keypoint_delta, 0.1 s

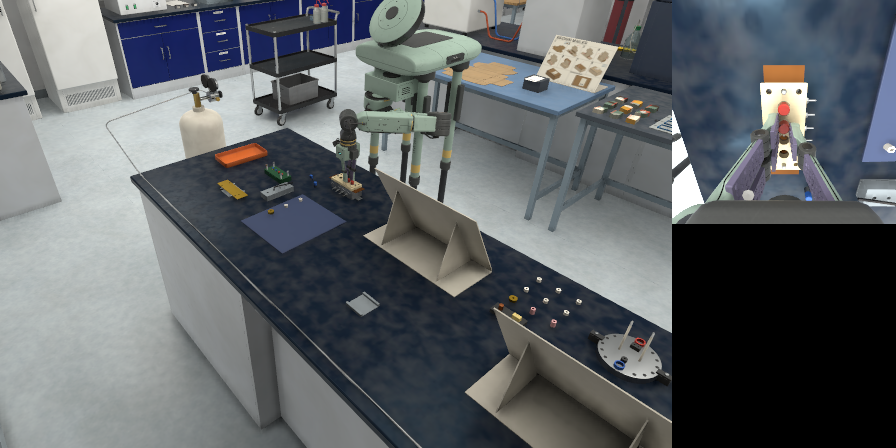R 46 954 1746, 0 100 0, -78 0 -63, 12. Base. Camera 1027, 0 56 83, 100 0 0

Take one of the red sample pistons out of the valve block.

R500495500490500492510500508 B500500500
